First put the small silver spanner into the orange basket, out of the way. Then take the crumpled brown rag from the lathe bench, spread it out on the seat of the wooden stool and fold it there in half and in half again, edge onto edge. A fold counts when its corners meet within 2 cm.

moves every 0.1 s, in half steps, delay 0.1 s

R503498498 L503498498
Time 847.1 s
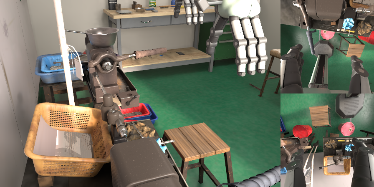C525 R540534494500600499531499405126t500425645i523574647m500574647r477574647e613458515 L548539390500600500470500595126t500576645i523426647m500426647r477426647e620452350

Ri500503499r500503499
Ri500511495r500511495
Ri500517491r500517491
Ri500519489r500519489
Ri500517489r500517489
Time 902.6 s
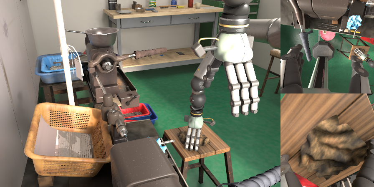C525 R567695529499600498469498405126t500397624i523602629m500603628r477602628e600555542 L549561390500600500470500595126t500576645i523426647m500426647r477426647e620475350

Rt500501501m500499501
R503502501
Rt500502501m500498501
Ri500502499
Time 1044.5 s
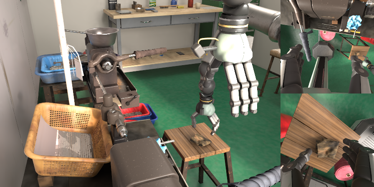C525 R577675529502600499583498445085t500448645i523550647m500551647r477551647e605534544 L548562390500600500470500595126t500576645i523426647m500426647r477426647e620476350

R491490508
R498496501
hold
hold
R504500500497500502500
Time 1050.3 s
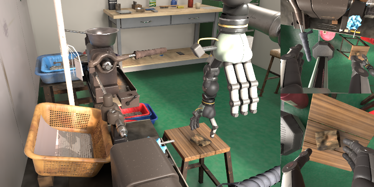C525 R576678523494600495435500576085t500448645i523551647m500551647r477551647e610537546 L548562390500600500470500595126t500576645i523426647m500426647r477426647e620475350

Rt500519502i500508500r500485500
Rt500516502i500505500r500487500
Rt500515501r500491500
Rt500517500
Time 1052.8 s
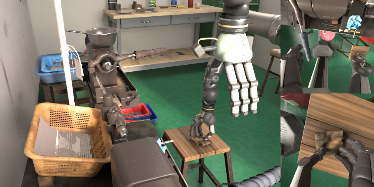C525 R578687522495599489434504575033t500490645i523560647m500541647r477530647e607544545 L548562390500600500470500595126t500576645i523426647m500426647r477426647e620475350

R498504501
R500502500
R502502499
R502504499
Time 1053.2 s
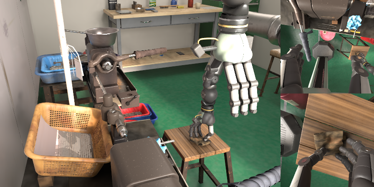C525 R577688523495599489434504575033t500490645i523560647m500541647r477530647e606545545 L548562390500600500470500595126t500576645i523426647m500426647r477426647e620475350

R502504499
R502498499
hold
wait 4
R502484499
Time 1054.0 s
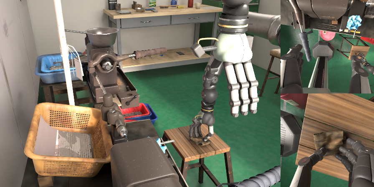C525 R577688523494599490434504575033t500490645i523560647m500541647r477529647e606546545 L548562390500600500470500595126t500576645i523426647m500426647r477426647e620475350

R502472499
R504472502
R505480504504500500500
R505498504
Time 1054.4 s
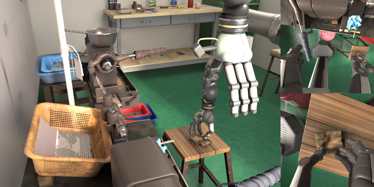C525 R578684523494599490434504575033t500490645i523560647m500541647r477529647e608541545 L548562390500600500470500595126t500576645i523426647m500426647r477426647e620475350

R504510502502500499500
hold
hold
R502498499
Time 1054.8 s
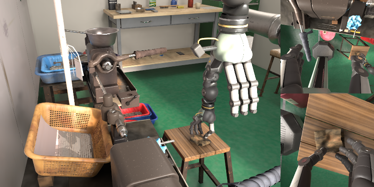C525 R578685524495600492434503575033t500490645i523560647m500541647r477529647e607543545 L548562390500600500470500595126t500576645i523426647m500426647r477426647e620475350

R502500499
R502506499
R502510499
R503512501
R503510501
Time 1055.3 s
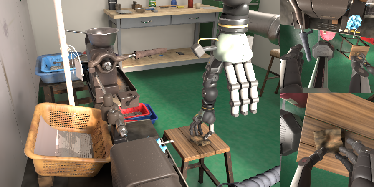C525 R578687524495600492434503575033t500490645i523560647m500541647r477529647e606545545 L548562390500600500470500595126t500576645i523426647m500426647r477426647e620475350

hold
hold
hold
R502500499
R502502499
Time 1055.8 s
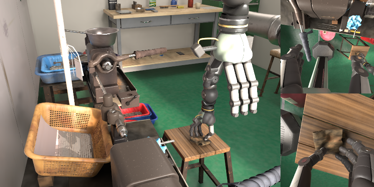C525 R578688524495600492434503575033t500490645i523560647m500541647r477529647e606545545 L548562390500600500470500595126t500576645i523426647m500426647r477426647e620475350

R502504499
hold
R503502501
R503504501
R502498499
Rr500501501
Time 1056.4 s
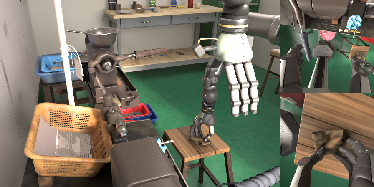C525 R578689524495600492434503575033t500490645i523560647m500541646r477529646e606546545 L548562390500600500470500595126t500576645i523426647m500426647r477426647e620475350

Rr500501500
hold
hold
hold
R502500499
R502502499
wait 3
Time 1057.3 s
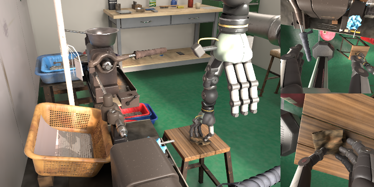C525 R578689524495600492434503575032t500490645i523560647m500541646r477529646e606546545 L548562390500600500470500595126t500576645i523426647m500426647r477426647e620475350

hold
hold
Rm500488500
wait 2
Rm500490500
hold
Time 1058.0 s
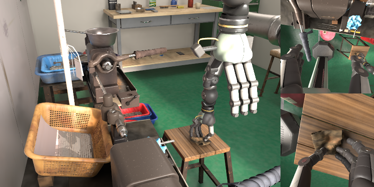C525 R578689524495600492434503575023t500490645i523560647m500531647r477529646e606546545 L548562390500600500470500595126t500576645i523426647m500426647r477426647e620476350

hold
hold
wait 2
Rm500493502
Rm500491500
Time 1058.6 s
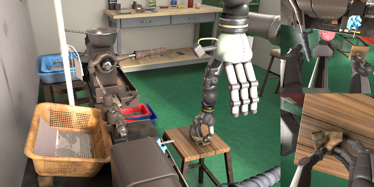C525 R578689524495600492434503575018t500490645i523560647m500526647r477529646e606546545 L548562390500600500470500595126t500576645i523426647m500426647r477426647e620475350

Rm500490500
Rm500489498
Rm500489498
Rm500489498
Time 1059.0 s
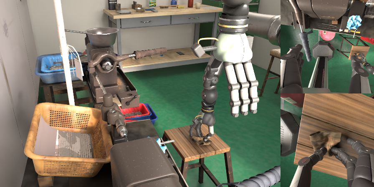C525 R578689524495600492434503575008t500490645i523560647m500516647r477529646e606546545 L548562390500600500470500595126t500576645i523426647m500426647r477426647e620475350

Rm500489498
hold
hold
Rm500497500
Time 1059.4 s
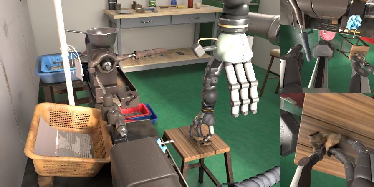C525 R578689524495600492434503575004t500489646i523560647m500510646r477529646e606546545 L548562390500600500470500595126t500576645i523426647m500426647r477426647e620475350

Rm500494498
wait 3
Rr500500501
hold
hold
Rr500501501
hold
hold
Rr500502500
hold
R502500499
R502496499r500502499
hold
R502496499r500500499
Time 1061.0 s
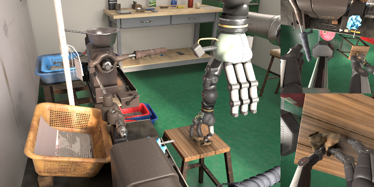C525 R578689524495600492434503575003t500488646i523560647m500509646r477531646e606546545 L548562390500600500470500595126t500576645i523426647m500426647r477426647e620476350

Rr500499500
hold
Rr500499501
Rt500491499i500478502m500511500r500492501
R502488499t500480498i500468500m500521500r500496500
R502478499t500474497i500472499m500525499r500501500
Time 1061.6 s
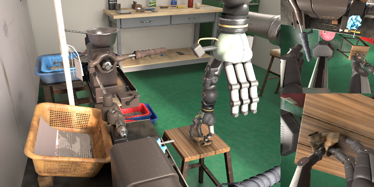C525 R578688524495600492434503575016t500482645i523544648m500517646r477526647e606545545 L548562390500600500470500595126t500576645i523426647m500426647r477426647e620475350

R503472501t500481499i500488498m500518500r500507500
R503470501502500499500t500487500i500502499m500512500r500510500
R505468504507500496500t500490501i500509500m500509501r500511500
R510468508510500494500t500490501i500511500m500510501r500512500
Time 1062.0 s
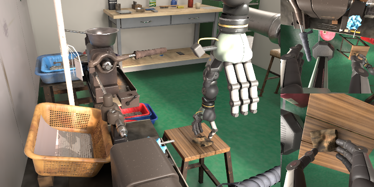C525 R578682524497600494434502575055t500463644i523535647m500536646r477535647e608540545 L548562390500600500470500595126t500576645i523426647m500426647r477426647e620475350

R510474508511500495500t500490500i500510500m500509500r500511500
R508482505508500497500t500493500i500507500
R505490504505500497500
Rm500502500
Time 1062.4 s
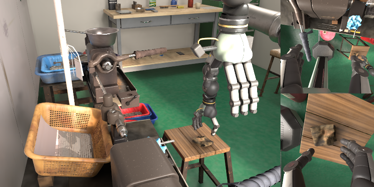C525 R580678526499600500434500575072t500455645i523544647m500544647r477544647e609537545 L548562390500600500470500595126t500576645i523426647m500426647r477426647e620475350

hold
hold
R499500506498500497500
R494502513496502490500
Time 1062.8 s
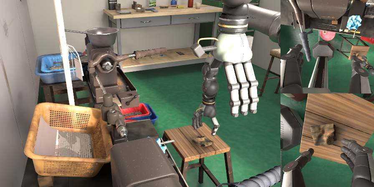C525 R580678526501600500434501575074t500453645i523545647m500545647r477545647e609537545 L548562390500600500470500595126t500576645i523426647m500426647r477426647e620475350

R488502522493502481500
R483504530491504475500
R479506537491504470500
R478508540490504466500
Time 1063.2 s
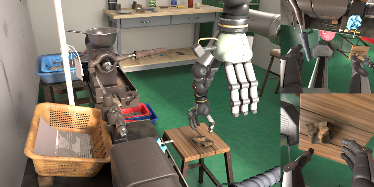C525 R577679532516599494437515576074t500453645i523545647m500545647r477545647e606542545 L548562390500600500470500595126t500576645i523426647m500426647r477426647e620475350

R477506538488506467500
R480506536490506469500
R484506531492504472500
R490508525492502477500
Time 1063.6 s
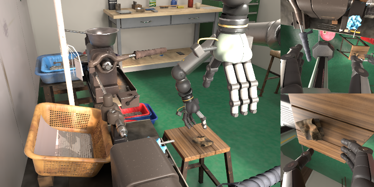C525 R572681541541590483448538576074t500453645i523545647m500545647r477545647e594564539 L548562390500600500470500595126t500576645i523426647m500426647r477426647e620475350

R494506520494502480500e428572439
R500506512495504482500e429554429
R493498512498502489500e435540435
R492494510e458522460
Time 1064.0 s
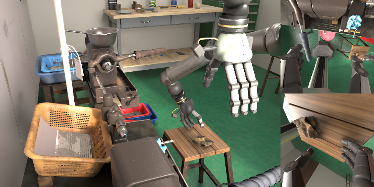C525 R570682544551583478454548575074t500453645i523545647m500545647r477545647e580576526 L548562390500600500470500595126t500576645i523426647m500426647r477426647e620475350

R499494506e482510483
Re494508494
R504498500
hold
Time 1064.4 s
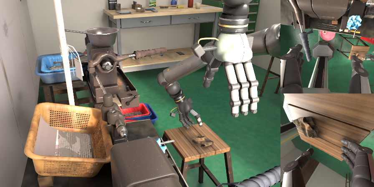C525 R570682545551583479454548575074t500453645i523545647m500545647r477545647e579577524 L549562390500600500470500595126t500576645i523426647m500426647r477426647e620475350

hold
hold
hold
R505496497
hold
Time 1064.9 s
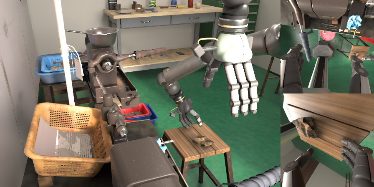C525 R569682545551583479454547575074t500453645i523545647m500545647r477545647e579577524 L548562390500600500470500595126t500576645i523426647m500426647r477426647e620475350

R505496497
hold
hold
R501496490497500502500
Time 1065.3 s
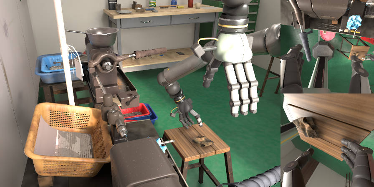C525 R570682545551583479454547575074t500453645i523545647m500545647r477545647e579577525 L548562390500600500470500595126t500576645i523426647m500426647r477426647e620475350

R496494483492498505500e503488508
R492492472485498510500e507478515
R488492463480496513500e509476518
R486490459478496514500e510478515
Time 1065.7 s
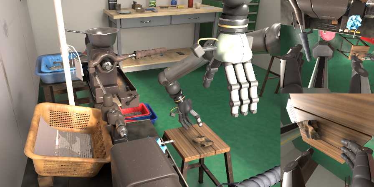C525 R568681540548584473451551571074t500453645i523545647m500545647r477545647e581572528 L548562390500600500470500595126t500576645i523426647m500426647r477426647e620475350

R487490461480498513500e509482513
R491492470485498510500e506488506
R497496481490498506500
R498496489
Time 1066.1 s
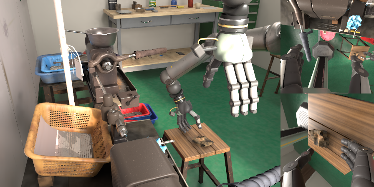C525 R565680533542583463445556562074t500453645i523545647m500545647r477545647e583569531 L548561390500600500470500595126t500576645i523426647m500426647r477426647e620475350

hold
hold
R503498498498500501500
hold
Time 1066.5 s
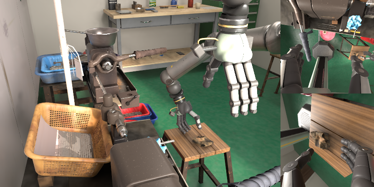C525 R564680532541583462444556561074t500453645i523545647m500545647r477545647e583569531 L548562390500600500470500595126t500576645i523426647m500426647r477426647e620475350

hold
hold
hold
R508496497505500504500
R513492494508500509500
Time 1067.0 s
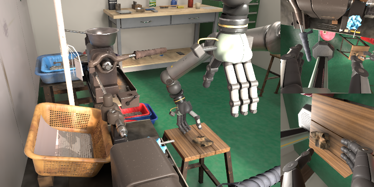C525 R564680532541583461444556561074t500453645i523545647m500545647r477545647e583569531 L548562390500600500470500595126t500576645i523426647m500426647r477426647e620475350

R519488493511498514500
R524484489517496520500
R530484483521496525500
R534486479522496527500
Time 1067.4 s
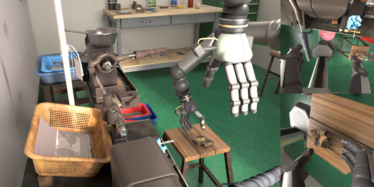C525 R569678530529592474435539566074t500453645i523545647m500545647r477545647e599554542 L549562390500600500470500595126t500576645i523426647m500426647r477426647e620475350

R538492474520494528500
R541500471518494529500
R543510470516496525500
R540514470514498522500
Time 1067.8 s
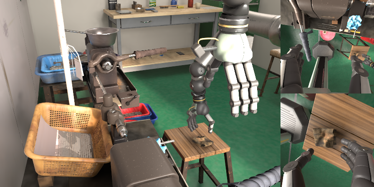C525 R576677526512599487428517567074t500453645i523545647m500545647r477545647e609545546 L548562390500600500470500595126t500576645i523426647m500426647r477426647e620475350

R530512476510498515500
R519508485505498508500
R512504492
R505500497499500503500
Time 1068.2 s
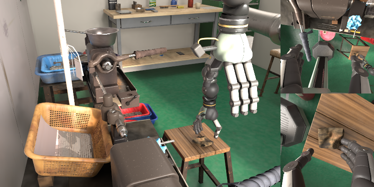C525 R581680521502600494426506567074t500453645i523545647m500545647r477545647e612542547 L548562390500600500470500595126t500576645i523426647m500426647r477426647e620475350

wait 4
R500498500
hold
R500498500
hold
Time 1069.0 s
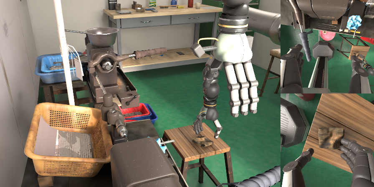C525 R581680522501600494426505567074t500453645i523545647m500545647r477545647e613542547 L548562390500600500470500595126t500576645i523426647m500426647r477426647e620475350

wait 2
Rt500520500i500507500m500504500r500489500
Rt500516502
Rt500516502
Rt500515501
Rt500516500
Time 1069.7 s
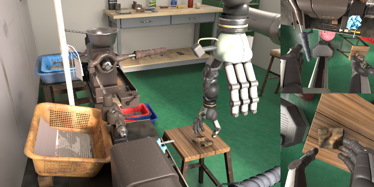C525 R581680522501600494426505567062t500469647i523551647m500549647r477535647e613542547 L548562390500600500470500595126t500576645i523426647m500426647r477426647e620475350

Rt500517499i500501500
Rt500515498
hold
hold
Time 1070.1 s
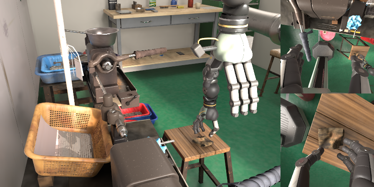C525 R581680522501600494426505567045t500486646i523552647m500549647r477535647e613542547 L548562390500600500470500595126t500576645i523426647m500426647r477426647e620475350

hold
hold
R502506499
R500516500502500499500
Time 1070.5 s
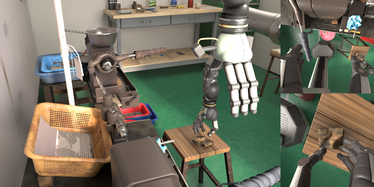C525 R581681522501600494426505567041t500490645i523552647m500549647r477535647e612543547 L548562390500600500470500595126t500576645i523426647m500426647r477426647e620475350

R501522502
R503524501
R502524499
R502520499
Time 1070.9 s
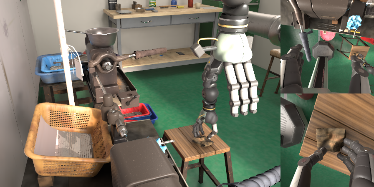C525 R581686522502600494426505567041t500490645i523552647m500549647r477535647e609546546 L548562390500600500470500595126t500576645i523426647m500426647r477426647e620475350

R502512499
hold
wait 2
R502500499
R502502499
